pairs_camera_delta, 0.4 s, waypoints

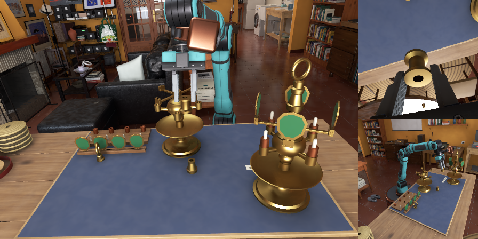R 16 -59 639, 3 99 14, 99 0 -15, 34. Base. Camera 1405, -8 -88 -47

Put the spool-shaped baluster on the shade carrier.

position x=-26 y=-178 z=+73 rotation rx=+0.6 ry=+0.2 rz=+0.2 grip=-34
